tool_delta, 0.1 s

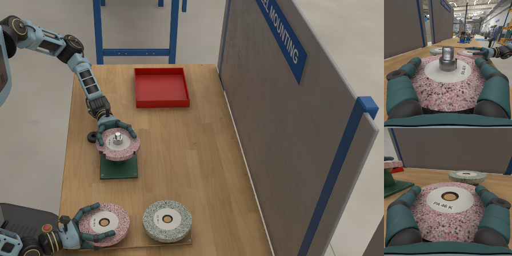R -180 1151 891, 86 2 51, 51 0 -86, 98, tips 19 -57 131, 19 57 131, -19 58 131, -19 -57 131. L -171 1102 1196, 42 -1 -91, -91 0 -42, 98, tips 19 57 131, 19 -57 131, -19 -57 131, -19 57 131. Base. Camera 1199, 5 65 76, 100 -8 0

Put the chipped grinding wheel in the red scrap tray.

R501500504500500500499m500500500 L500500504500500500501t500501500i500499500m500499500r500501500 B500500500
